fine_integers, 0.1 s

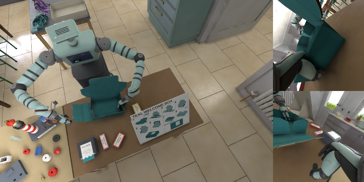R 595 -185 864, -19 28 -94, 88 47 -4, 16, tips 14 20 91, 14 60 93, 5 36 63. L 603 218 796, 32 -15 -94, -6 98 -18, 5, tips 13 -33 102, 18 -50 104, 3 -52 105. Base. Camera 1029 251 1878, -44 10 -89, 29 96 -4
59477,-18497,86440,-14570,-24144,-2093,1609,1406,1950,9126,1391,5998,9296,529,3641,6342,60256,21785,79574,-1285,28108,-2386,508,1256,-3326,10225,1776,-5004,10387,325,-5186,10501,0,0,0

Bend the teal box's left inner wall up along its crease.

59580,-18420,86360,-14571,-24136,-2072,4694,1506,150,10526,1491,8298,10596,329,5641,9842,60331,22107,78591,-1272,28135,-2291,10,1421,-4164,9890,1754,-4316,10204,342,-4894,10317,2,-4,-7
